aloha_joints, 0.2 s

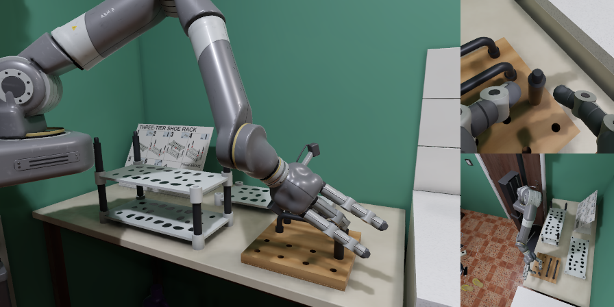R joints 30 52 -32 115 113 61 -68, 510 -479 129, 71 -29 -64, -37 -93 0, 36, tips 0 -30 176, 30 125 157, 0 28 178, -30 125 157. Torso joints 880. Camera -94 -797 410, 67 71 -20, 72 -69 -2
[0.530, 0.910, -0.552, 2.001, 1.981, 1.064, -1.189, 0.23, 0.000, -0.030, 0.176, 0.030, 0.125, 0.157, 0.000, 0.028, 0.178, -0.030, 0.125, 0.157, 0.880]

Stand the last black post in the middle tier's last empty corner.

[0.526, 0.963, -0.537, 1.946, 2.017, 1.051, -1.178, 0.16, 0.000, -0.023, 0.176, 0.030, 0.125, 0.157, 0.000, 0.021, 0.178, -0.030, 0.125, 0.157, 0.880]
